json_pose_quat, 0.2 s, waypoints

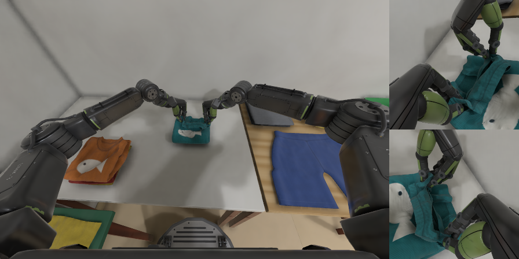R 567 -57 838, -9 13 -99, 77 64 1, 1, tips 16 30 124, 22 46 124, 5 48 126, -13 47 122, -27 49 109. L 573 62 841, -10 -14 -99, -77 64 -1, 0, tips 15 -38 125, 21 -52 126, 4 -53 126, -12 -43 119, -28 -48 109. Base. Camera 102 0 1296, 66 0 -75, 0 -100 0
{"right": {"position": [0.567, -0.057, 0.838], "rotation": [0.070, -0.425, -0.902, -0.040], "gripper": 0.001, "thumb": [0.016, 0.030, 0.124], "index": [0.022, 0.046, 0.124], "middle": [0.005, 0.048, 0.126], "ring": [-0.013, 0.047, 0.122], "little": [-0.027, 0.049, 0.109]}, "left": {"position": [0.573, 0.062, 0.841], "rotation": [0.074, 0.421, -0.903, 0.042], "gripper": 0.000, "thumb": [0.015, -0.038, 0.125], "index": [0.021, -0.052, 0.126], "middle": [0.004, -0.053, 0.126], "ring": [-0.012, -0.043, 0.119], "little": [-0.028, -0.048, 0.109]}, "base": [0.000, 0.000, 0.000]}

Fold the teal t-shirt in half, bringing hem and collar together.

{"right": {"position": [0.570, -0.057, 0.833], "rotation": [0.072, -0.422, -0.903, -0.037], "gripper": 0.000, "thumb": [0.016, 0.047, 0.120], "index": [0.020, 0.037, 0.121], "middle": [0.005, 0.042, 0.123]}, "left": {"position": [0.576, 0.062, 0.835], "rotation": [0.072, 0.421, -0.903, 0.037], "thumb": [0.020, -0.076, 0.105], "index": [0.019, -0.031, 0.116], "middle": [0.004, -0.041, 0.121], "ring": [-0.012, -0.043, 0.120]}}
